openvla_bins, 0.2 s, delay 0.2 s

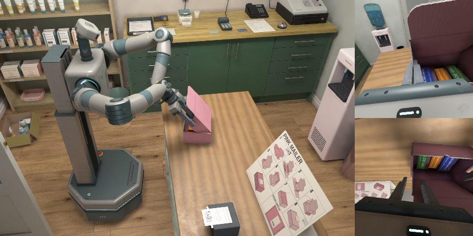R 85 16 1613, 64 63 44, 15 -66 74, 48. L 112 -83 1801, 96 26 13, -6 61 -79, 2. Base. Camera 1192, -1 -77 -63

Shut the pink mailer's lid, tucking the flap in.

122 133 97 123 119 125 96 128 128 128 128 128 128 1 128 128 128
